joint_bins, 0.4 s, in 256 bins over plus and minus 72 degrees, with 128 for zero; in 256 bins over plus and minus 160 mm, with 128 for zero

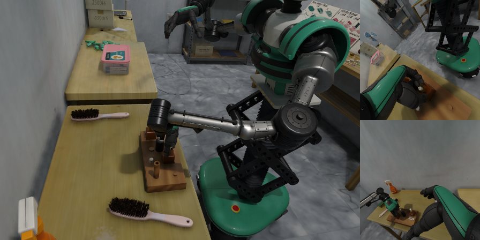R joints 52 50 -27 138 -115 66 -99, 426 -27 359, -1 78 -62, 100 6 6, 96, tips 15 -12 123, 21 106 124, 4 106 125, -13 107 122, -28 104 102. L joints 55 53 -45 76 101 -94 -93, 487 298 80, 0 0 -100, 31 95 0, 27, tips 15 -26 124, 24 -67 125, 6 -68 125, -10 -40 59, -21 -40 53. Torso joints 224. Camera 573 903 614, -15 -81 -56, -99 11 10

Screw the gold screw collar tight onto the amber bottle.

128 128 128 128 128 128 128 255 128 128 128 128 128 128 128 128 128 128 128 128 128 128 128 108 152 134 160 127 177 189 75 128 128 128 128 128 128 128 128 128 128 128 130 128 128 130 127
